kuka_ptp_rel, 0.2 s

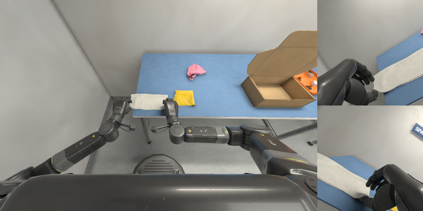R joints 42 32 -92 115 -39 -79 101, 439 -38 827, 64 15 -76, 76 0 64, 21, tips 15 29 124, 21 65 125, 4 65 125, -13 65 122, -27 67 109. L joints 5 46 -44 120 -41 -44 89, 448 179 827, 63 -16 -76, -77 0 -64, 21, tips 15 -29 124, 21 -64 125, 4 -65 126, -13 -65 122, -28 -67 109. Torso joints 296. Base. Head 0 54. Camera 81 1 1374, 55 0 -83, 0 -100 0

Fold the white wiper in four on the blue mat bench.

R: PTP_REL {A1 -0.90, A2 0.86, A3 -0.29, A4 1.88, A5 -0.98, A6 -1.02, A7 -0.40}
R: GRIP(21.0)
L: PTP_REL {A1 -2.04, A2 1.20, A3 0.70, A4 1.75, A5 -1.02, A6 -0.37, A7 0.76}
L: GRIP(19.8)
